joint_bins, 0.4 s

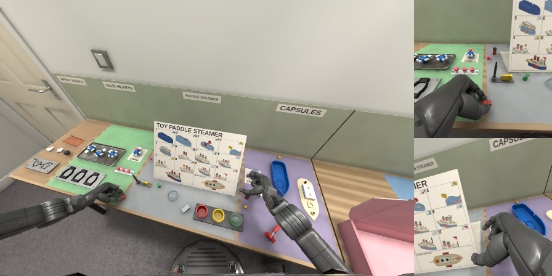R joints -24 33 -15 132 -3 -43 93, 350 -170 110, 42 63 -65, 83 -55 0, 40, tips 15 9 125, 15 84 125, 6 43 75, -10 40 66, -21 39 60. L joints 49 82 -105 91 32 19 84, 335 400 18, 4 -58 -81, -100 -7 0, 0, tips 15 -35 125, 16 -57 126, 6 -44 70, -10 -41 62, -21 -40 56. Torso joints 383. Base. Head -1 46. Camera 69 1 677, 70 -1 -72, -1 -100 0

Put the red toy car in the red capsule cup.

128 128 128 128 128 128 128 108 128 128 128 128 128 128 128 128 128 128 128 128 128 128 128 87 131 176 131 102 124 150 0 128 128 128 128 128 128 128 128 128 128 128 128 128 128 128 128 128 128 128 128 128
